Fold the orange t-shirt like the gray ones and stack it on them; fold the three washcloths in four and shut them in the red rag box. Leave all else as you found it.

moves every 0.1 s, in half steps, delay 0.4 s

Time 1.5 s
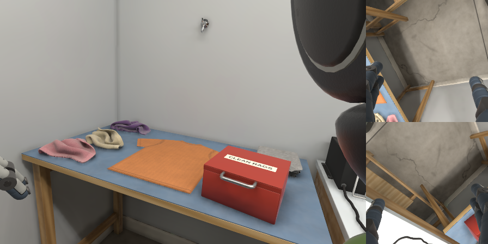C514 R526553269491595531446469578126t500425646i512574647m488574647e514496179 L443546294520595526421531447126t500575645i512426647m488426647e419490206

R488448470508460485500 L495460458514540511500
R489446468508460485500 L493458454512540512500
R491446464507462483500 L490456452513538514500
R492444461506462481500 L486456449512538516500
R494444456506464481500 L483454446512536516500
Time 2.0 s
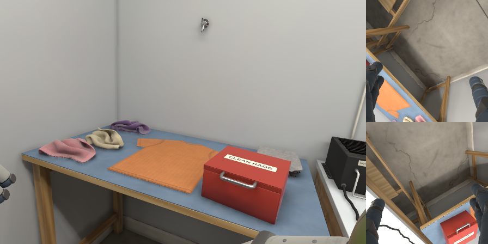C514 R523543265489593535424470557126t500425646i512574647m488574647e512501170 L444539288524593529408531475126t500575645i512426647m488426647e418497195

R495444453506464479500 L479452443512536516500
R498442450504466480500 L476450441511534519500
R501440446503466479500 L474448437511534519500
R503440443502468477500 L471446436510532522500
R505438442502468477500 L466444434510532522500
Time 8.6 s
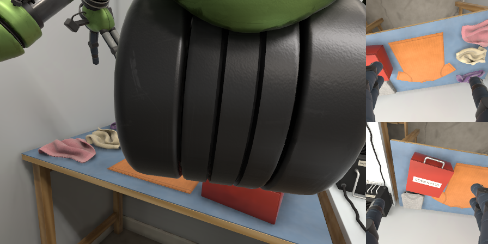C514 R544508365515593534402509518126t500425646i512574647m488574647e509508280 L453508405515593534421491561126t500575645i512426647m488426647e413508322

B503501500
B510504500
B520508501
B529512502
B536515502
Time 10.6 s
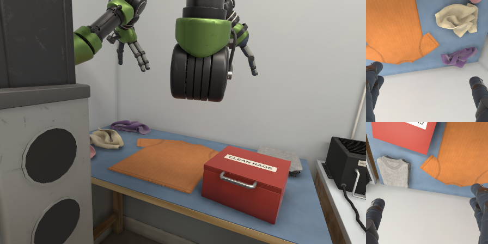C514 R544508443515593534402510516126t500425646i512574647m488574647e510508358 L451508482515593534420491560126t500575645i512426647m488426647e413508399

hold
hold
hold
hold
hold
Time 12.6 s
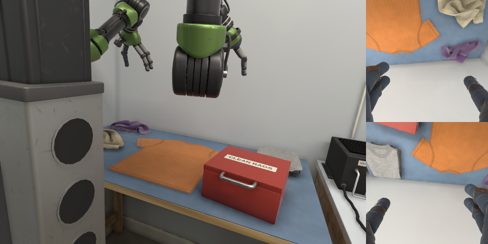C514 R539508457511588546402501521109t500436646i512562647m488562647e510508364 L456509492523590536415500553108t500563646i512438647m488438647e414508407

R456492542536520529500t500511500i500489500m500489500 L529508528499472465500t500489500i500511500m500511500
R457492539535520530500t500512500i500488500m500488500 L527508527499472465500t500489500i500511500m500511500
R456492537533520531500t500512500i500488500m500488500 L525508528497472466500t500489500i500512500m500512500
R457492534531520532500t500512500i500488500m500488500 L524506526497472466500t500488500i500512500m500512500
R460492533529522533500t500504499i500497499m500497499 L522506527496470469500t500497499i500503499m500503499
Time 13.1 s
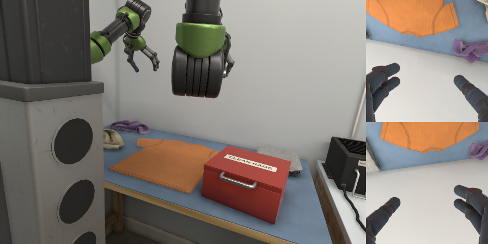C514 R530507468503575566407477530075t500453646i512546647m488546647e509508363 L463512499537583542410522537075t500547646i512454647m488454647e416507409

R461492530527522533500t500512497i500491498m500491498 L518506527496470469500t500488497i500509498m500509498
R464492526527522533500t500502500i500498500m500498500 L516508528494468470500t500497500i500502500m500502500
R465492524526522534500t500510498i500492499m500492499 L513508527494468470500t500489498i500509499m500509499
R465494519524522535500t500498501i500499501m500499501 L513506527494468470500t500501501i500501501m500501501
R466494517522524536500t500505499i500496499m500496499 L510506526493468472500t500495499i500504499m500504499
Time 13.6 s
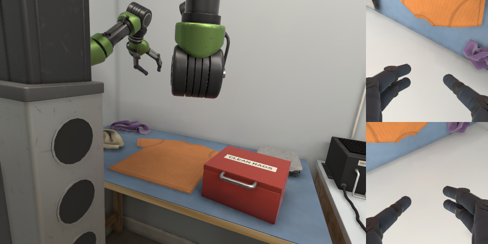C514 R522506476500559581420451535047t500468645i512532646m488532646e509508363 L469513505546574549412543518048t500533645i512468646m488468646e417507412

R468496516522524536500t500496502i500502501m500502501 L506508526493468472500t500504501i500498501m500498501
R469498513520524537500t500497501 L505508524491466473500
R469500510517526536500 L503508525491466473500
R472500507516526537500 L502508523490466474500i500499500m500499500
R474502506516526537500 L500510522490466474500
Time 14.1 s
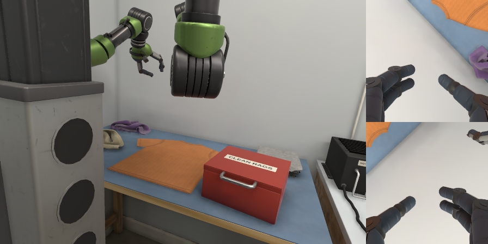C514 R515504481502544590441428537034t500475644i512526646m488526646e509508362 L472515511549566557421561497034t500525644i512474646m488474646e418506414

R475506503514526538500 L497512521488466475500
R474508501512526539500 L495512522488466475500
R473510500510526539500 L494512521489464477500
R475512499508526540500 L494514521487464477500
R476514496508528539500 L494514519487464477500
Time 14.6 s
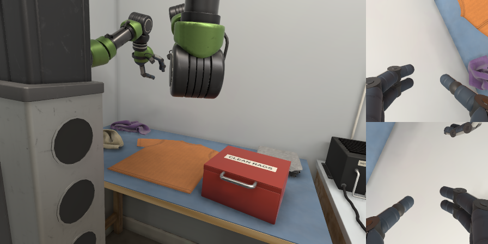C514 R509504484509534594468412535040t500471645i512528647m488528647e509508361 L472517516546561564437573475039t500529645i512472647m488472647e418506417

R477514493506528539500 L493514517485464478500
R476516492505528538500 L490514516485464478500
R477520489503528538500 L489516514486464480500
R476522487501528539500 L488516512484464481500
R475524485500528540500 L487518511484464481500
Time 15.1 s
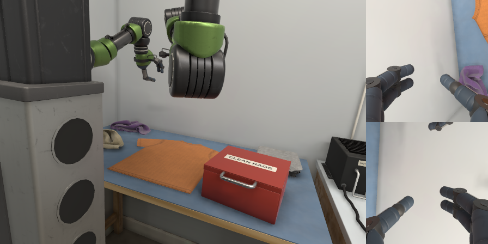C514 R504506484518532593499405532040t500471645i512528647m488528647e508508360 L471520521540560569458579455040t500529645i512472647m488472647e419505420

R477526485499528538500 L486518509482464482500
R475528481499528538500 L486518509482464482500
R474530479496530538500 L487520506482464482500
R472532478494530538500 L487520504481464483500
R471532476492530537500 L486520503481464483500
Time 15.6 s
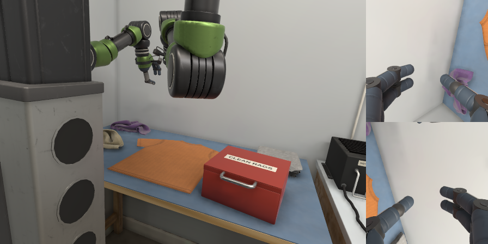C514 R500511482527536589531409528040t500471645i512528647m488528647e508508360 L468523524530563572482577439040t500529645i512472647m488472647e419504422

R470534475492528537500 L486520503480464485500
R469534473491528536500 L487520500480464485500
R467536469489528537500 L486520498478466486500
R466536467487530537500 L487520495478466486500
R466536466486530536500 L487520495478464486500
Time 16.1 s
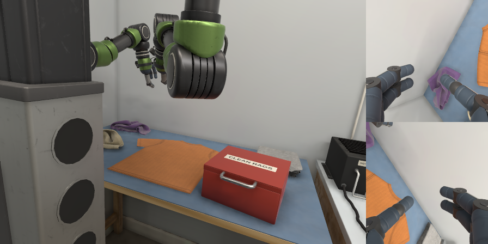C514 R495517478534547581558422521040t500471645i512528647m488528647e508508359 L465528526520569569508569428040t500529645i512472647m488472647e419504425

R465536464486530536500 L488520493479464488500
R462536463484528535500 L488520493477464489500
R461534461484528535500 L488520488477466489500
R460534459481528534500 L488518488475466490500
R457534457481530534500 L489518486475466490500
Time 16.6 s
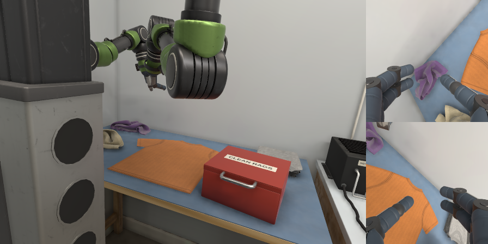C514 R488525472536562570579440512040t500471645i512528647m488528647e508508358 L463532526511578562533556424040t500529645i512472647m488472647e419503428

R456532455478530533500 L490516485475466490500
R455532453478530533500 L491516482473466491500
R452530452477528531500 L491514482473466491500
R451530450476528529500 L493514481471466492500
R451526450475528530500 L492512479471466492500
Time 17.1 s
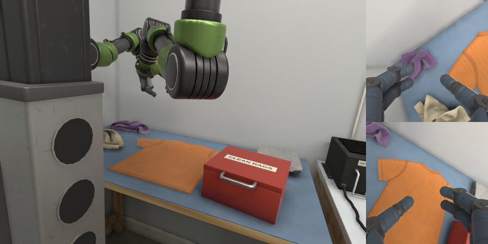C514 R480533464532578554592462501040t500471645i512528647m488528647e509508357 L460537524503587550555540427040t500529645i512472647m488472647e419502430

R450524448475528530500 L494512478471468492500
R450522447472528529500 L495510476471468492500
R449522445472528529500 L495508476470468493500
R449518445471528527500 L497506475471468494500
R446516444471526527500 L497504475471468494500
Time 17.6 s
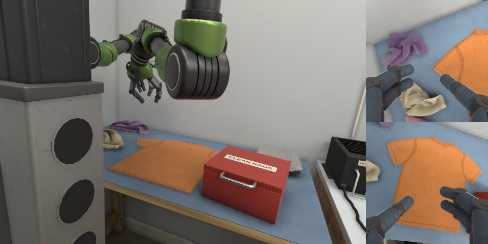C514 R470539455523591534597481486040t500471645i512528647m488528647e509508357 L458540520499595532573523436040t500529645i512472647m488472647e419501433

R446514444468526526500 L498504472469470495500
R450510447469526524500 L500502473471472494500
R465506459477518518500 L501500479478480495500
R480502477
R492500488495504504500
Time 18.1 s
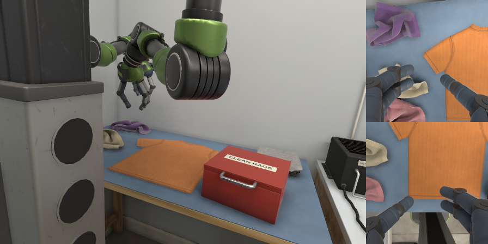C514 R459543443509599513595495469040t500471645i512528647m488528647e509508356 L457542515499599512587507451040t500529645i512472647m488472647e418500435

hold
hold
hold
hold
hold
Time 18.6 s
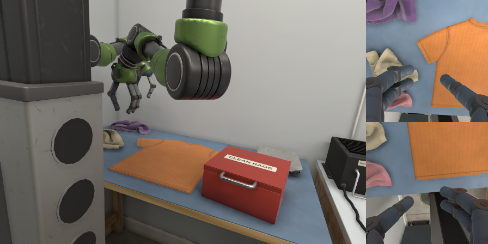C514 R454545437500600500592500460040t500471645i512528647m488528647e509508356 L457542512500600500592500460040t500529645i512472647m488472647e418499436

R502500499
R504500500 L502498499
hold
hold
R501500497
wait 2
R501502497 L499502498
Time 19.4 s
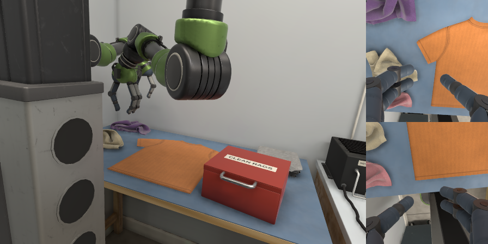C514 R454545438500600500592500460040t500471645i512528647m488528647e509508356 L458542512500600500592500460040t500529645i512472647m488472647e418499437

R501510497e499512503 L499510498e501510502
R501524497e499526503 L499524498e501526502
R501542497e499542503 L501540497e501542502
R499556498e500552500 L501556497e501550502
R499566498e500556500 L501566497e500554500
R499564498e500556500 L501564497e500556500
R501560497e500556500 L501558497e501556502
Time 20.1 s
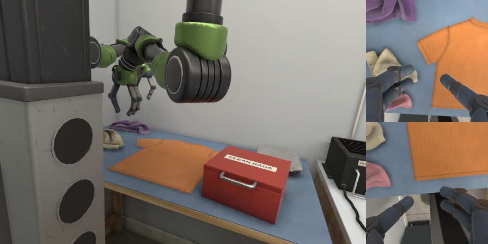C514 R454548437500600500592500460040t500471645i512528647m488528647e509511356 L457546512500600500592500460040t500529645i512472647m488472647e418503437

R501556497e500556500 L499554498e501556502
R501554497e500556500 L499554498e501556502
R501554497e499556503 L499552498e501556502
R499554498e499556503 L501554497e501556502
R499554498e499556503 L501554497e501556502
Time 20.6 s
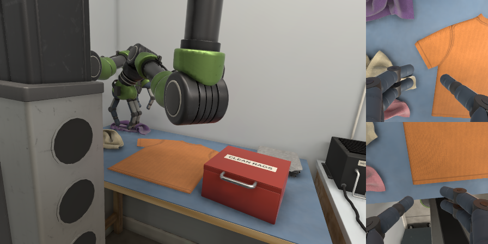C514 R454561438500600500592500460040t500471645i512528647m488528647e509523355 L458558512500600500592500460040t500529645i512472647m488472647e418514436

R499554498e499556503 L501554497e501556502
R501556497e500556500 L501554497e501556502
R501550497e499556503 L501550497e501556502
R501540497e497554504 L501538497e502552504
L499522498
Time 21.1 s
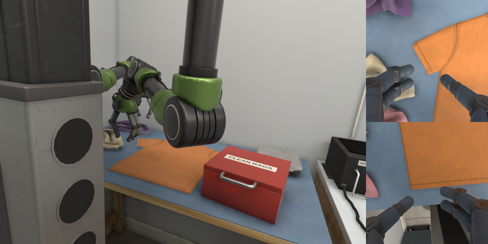C514 R454572438500600500592500460040t500471645i512528647m488528647e509534355 L458570512500600500592500460040t500529645i512472647m488472647e418525436

hold
L499502498
hold
hold
R497512499t500501500i500499500m500499500 L503512496
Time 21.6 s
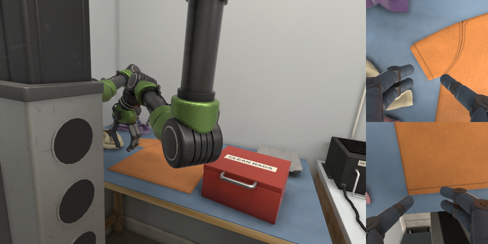C514 R454579438500600500592500460040t500471645i512528647m488528647e509543356 L458577512500600500592500460040t500529645i512472647m488472647e418534437

R493522499t500507499i500495499m500495499 L504524498
R488536499t500502500i500498500m500498500 L506540499
R485544501t500508498i500493499m500493499 L506548499
R483550502t500499500i500500501m500500501 L508556498
R482554500i500501500 L508560498501500502500
R482554500t500497501i500502500m500502500 L509562500
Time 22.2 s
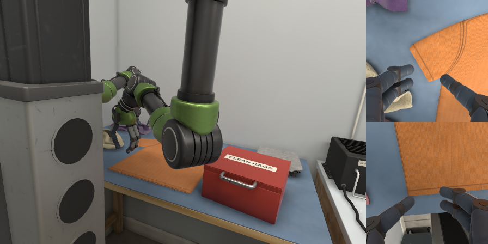C514 R453582438500600500592500460033t500475645i512525646m488525646e509543356 L458580512500600500592500460040t500529645i512472647m488472647e418534436

R482552500i500501500 L506558499
R485546501 L506552499
R487538500 L505542497
R491524500 L504528498
hold
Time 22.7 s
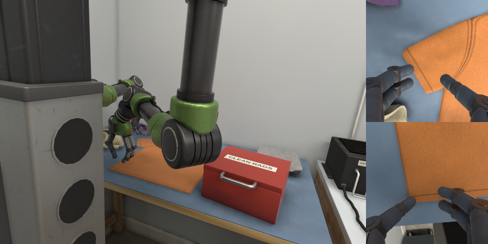C514 R450593438500600500592500460033t500474645i512525646m488525647e509543356 L459592512499600500592500460040t500529645i512472647m488472647e419534437

R499504498
hold
hold
R501502497 L501502497
R499506498 L501504497
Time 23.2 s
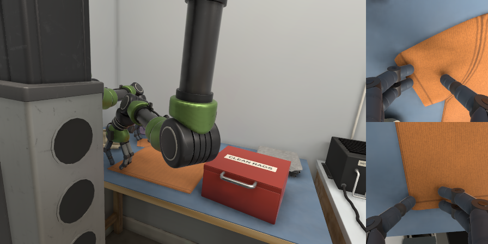C514 R448598438500600500592500460034t500474645i512525647m488525646e508543357 L460598513499600500592501460040t500529645i512472647m488472647e419534437

R499508498 L501508497
R499508498 L502508499
hold
hold
hold
R504504498t500504500i500496500m500497500 L501504497t500496500i500504500m500504500
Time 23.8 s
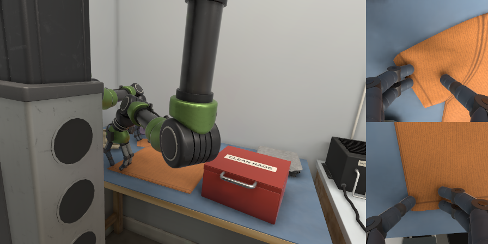C514 R448599438500600500592500460034t500474645i512525647m488525646e508543357 L460599512500600500592500460040t500529645i512472647m488472647e419534437

R505504497i500495500m500496500 L503504496i500505500m500505500
R506504495t500504500 L505504496t500496500
R506504495t500504500i500495500m500496500 L506504495t500496500i500505500m500504500
R506504495t500504500i500495500m500496500 L506504495t500496500i500505500m500504500
R506504495t500504500 L506504495t500496500m500504500
R506504495t500504500i500496500m500496500 L506504495t500496500i500504500m500504500
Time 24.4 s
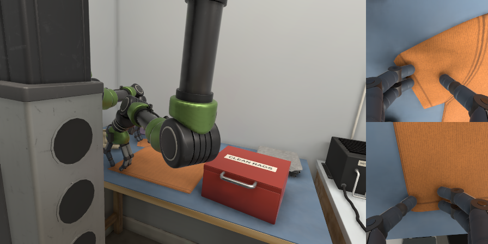C514 R448599438500600500592500460028t500477645i512522646m488522646e508543357 L461599513499600500592501460034t500526645i512475646m488475646e420533437

R506504495t500504500i500496500 L506504495t500496500i500504500m500504500
R506504495t500504500i500496500m500497500 L506504495t500496500i500504500m500504500
R506504495t500504501i500496501m500497501 L506504495t500496501i500504501m500504501
R506504495t500504501i500496501m500497501 L506504495t500496501i500504501
R506504495t500505500i500496500m500497500 L505504493t500496500i500504500m500504500
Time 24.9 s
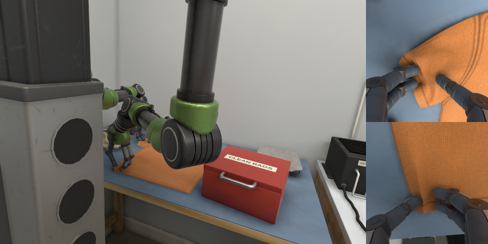C514 R449599438500600500592500460018t500483645i512517646m488517646e509543356 L462599512499600500592501460023t500521645i512481646m488480646e420533437

Rt500506500i500495500m500495500 L505504493t500495500i500506500m500505500
Rt500506499i500495500 L505504493t500495500i500506500m500505500
R503504496t500506500i500495500m500496501 Lt500495500m500504500
Rt500506500i500495500m500495500 Lt500495500i500505500m500505500
Rt500506500i500494500m500495500 Lt500495500i500505500m500505500
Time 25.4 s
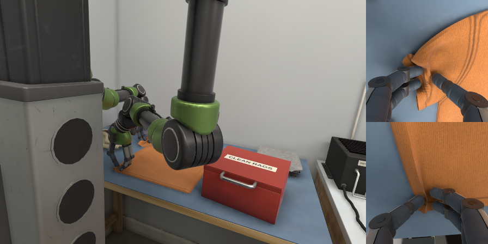C514 R450599437500600500592500460007t500488646i512512647m488513646e509543355 L463599511500600500592501460012t500515645i512486647m488485646e420534437

Rt500502499i500494499m500494499 Lt500495500i500505500
Ri500493499m500493499 Lt500495500i500505500m500505500
Ri500498499m500493499 Lt500499500i500506500m500505500
Rm500496499 L499506498i500502499m500506500
Rt500512494i500491496m500492496 Lm500507499
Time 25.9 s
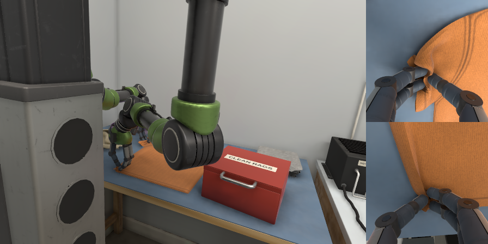C514 R451599437500600500592500460000t500493647i512508648m488509647e509543355 L464599511500600500592501460000t500509646i512493647m488492647e420534436

Rt500521489i500484492m500485492 Lt500492496i500507497m500505497
R501506497t500528484i500479489m500480489 Lt500482492i500514494m500512494
Lt500474486i500520490m500518490
Lt500473484i500522489m500520489
Rt500525485
hold
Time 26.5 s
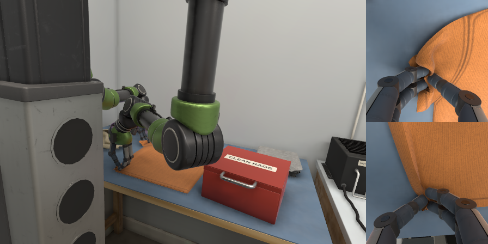C514 R451599437500600500592500460000t500493646i512505647m488506647e509543355 L464599511500600500592501460000t500509646i512495647m488495647e421534437

Li500521489
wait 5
R501500497 L502496495
R503496496 L504486494
R503492496 L509474491
R503488496 L512464492
R503482496 L515458490
R505480496 L517454489
R505480496 L522454490
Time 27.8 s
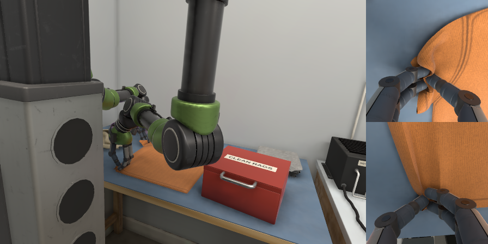C514 R451599437500600500592500460000t500494645i512505646m488506646e510543355 L464598511499600500592501460000t500507646i512495647m488495647e421534436

R506482495 L525456488
R506482495 L527460487
R508484494 L527464487
R508486494 L525468488
R508488494 L523472489
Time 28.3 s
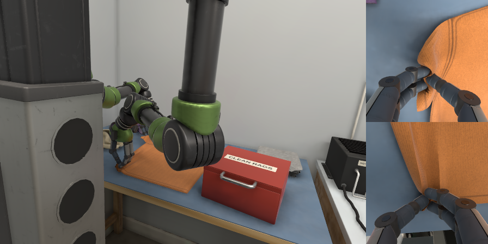C514 R452596437500600500592500460000t500494645i512505646m488506646e510543354 L468590509500600500592501460000t500507646i512495647m488495647e422534435

hold
hold
L503496496
hold
hold
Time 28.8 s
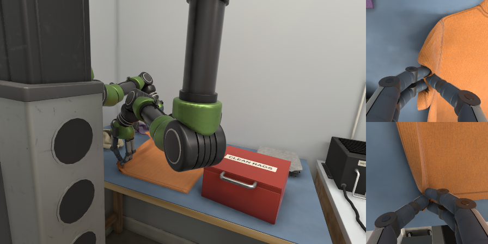C514 R453593436500600500592500460000t500494645i512505646m488506646e510543353 L473584507499600500592501460000t500507646i512495647m488495647e423534435

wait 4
R504498498 L508492494
R507496497 L518484491
R508496494 L527478487
R510496493 L534478483
R512496492 L540478481
R514496493 L541480480
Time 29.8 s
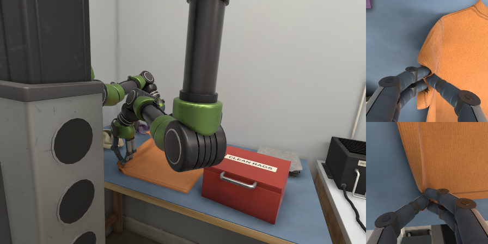C514 R453593436500600500592500460000t500494645i512505646m488506646e511543353 L474583507500600500592500460000t500507646i512495647m488495647e424534434

R514498493 L545484478
R515500490 L547490477
R515502490 L552498475
R515502490 L554506474
R516504492 L556514473
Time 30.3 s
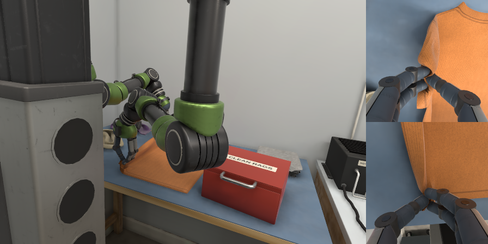C514 R456592435500600500592500460000t500494645i512505646m488506646e511543351 L481579504499600500592501460000t500507646i512495647m488495647e426534434

R516506492 L556520473
R516508492 L555524476
R515510490 L551528477
R514510491 L545530478
R514510491 L541532480
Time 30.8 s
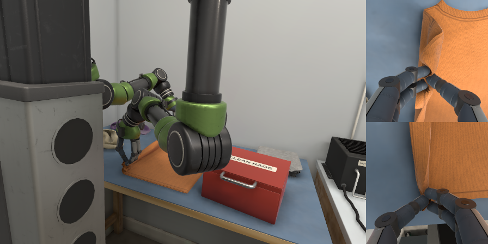C514 R459593434500600500592500460000t500494645i512505646m488506646e513543349 L492579499499600500592501460000t500507646i512495647m488495647e430533433

R512510492 L536536483
R512510492 L532538484
R511510495 L528538484
R509508496 L524538486
R507508497 L521536488
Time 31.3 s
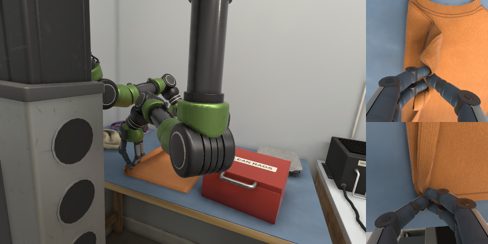C514 R462595432500600500592500460000t500494645i512505646m488506646e513542346 L501585495499600500592501460000t500507646i512495647m488495647e434532433

R506508495 L518532491
L511520495
hold
hold
hold
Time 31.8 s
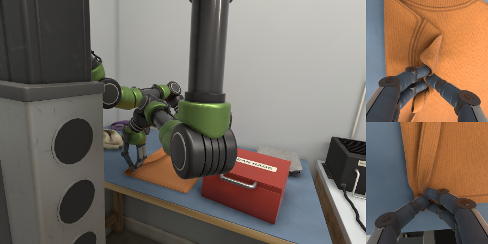C514 R464596431500600500592500460000t500494645i512505646m488506646e514542345 L507593492499600500592501460000t500507646i512495647m488495647e436531433

hold
L499500498
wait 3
Ri500481490m500481490 L497500499t500475485m500519490
Rt500514491i500490494m500491494 L496500500t500485491i500511494m500510494
Rt500493498i500509499m500508499 L494500501t500505498i500492499m500491499
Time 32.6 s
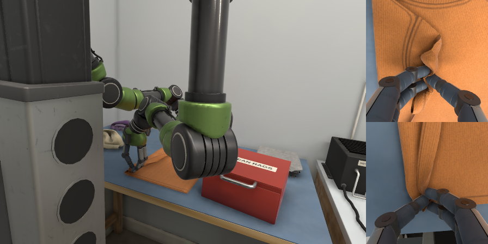C514 R465597431500600500592500460000t500494645i512505646m488506646e514542344 L508596492499600500592501460000t500507646i512495647m488495647e437531433

R497500499t500484500i500520500m500520500 L494500501t500520500i500482500m500481500
Rt500475501i500523501m500523501 L494500501t500523501i500478500m500478500
Rt500480502i500518501 Lt500519501i500480500m500482500
R499498498t500489500i500509500m500508500 L497500499t500508500i500489500m500491500
R499496498t500497500i500503500m500502500 L499498498t500502500i500496500
R501486497 L501486497
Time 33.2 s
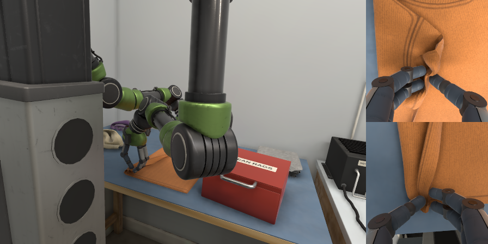C514 R464597431500600500592500460022t500481645i512520646m488521646e514542344 L507596492500600500592501460023t500522645i512482646m488481646e436531433

R503474496 L501472497t500499500
R505462497 L503458496
R509454496 L503450496
R513446496 L504444494
R520444495 L502438490
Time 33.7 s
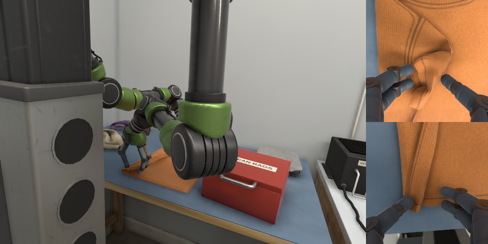C514 R465595431500600500592500460041t500470645i512529646m488528647e514542344 L507594492499600500592501460040t500530645i512472646m488472646e436532433

R527442496 L499436485
R532444498 L497436479
R536448500 L494440474
R538452500 L493444472
R537460502 L490452471
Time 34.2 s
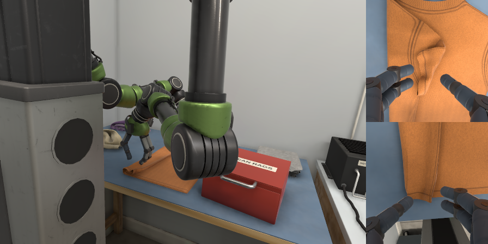C514 R468585430500600500592500460041t500470645i512529647m488528647e514542343 L508583491500600500592500460040t500529645i512472646m488472646e436532432

R534466501 L492458475
R522478500 L493472481
hold
L497494495
R502498499
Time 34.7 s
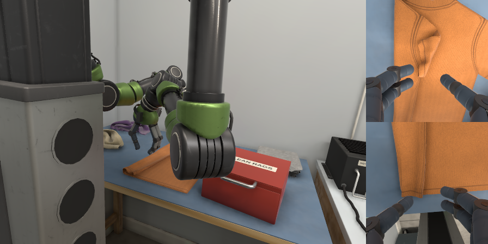C514 R475576431500600500592500460041t500470645i512529647m488528647e513542343 L507573486500600500592500460040t500529645i512472646m488472646e435533429

hold
hold
L496508511497498495500
L493520521495498489500
L492534533491500482500
L490542538491500478500
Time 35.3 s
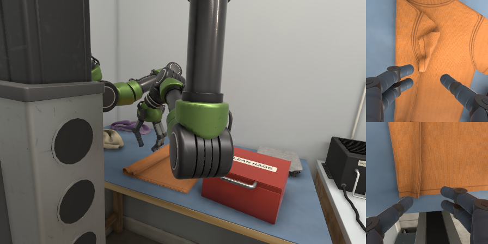C514 R477575431500600500592500460041t500470645i512529647m488528647e512542343 L506571485500600500592501460040t500529645i512472646m488472646e434534428

L492550537490500474500
L494554534489500472500
L495558527488500470500
L497560521488498470500
L498558514490500476500
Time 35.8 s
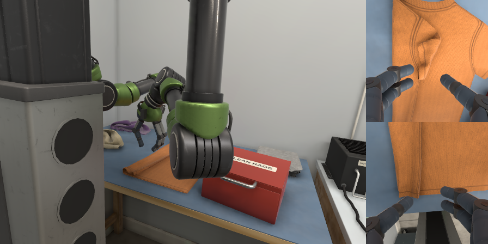C514 R477575431500600500592500460041t500470645i512529647m488528647e512542343 L505578491511599495591488461040t500529645i512472646m488472646e432533431

L501556506493500481500
L504550498497500488500
L509544491
L514528489
L520514486
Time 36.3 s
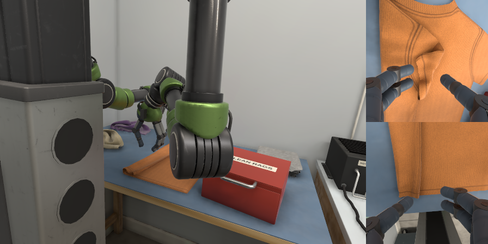C514 R477575431500600500592500460041t500470645i512529647m488528647e512542343 L505589495528595487587469462040t500529645i512472646m488472646e430532435

L523506484
L526502481
L530500479
L533498477
L538498477
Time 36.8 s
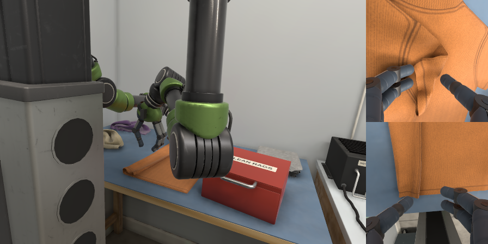C514 R477575431500600500592500460041t500470645i512529647m488528647e512542343 L508595493531594486586466463040t500529645i512472646m488472646e431532435

L540498476
L543498475
L545498474
L546498471
L546498471
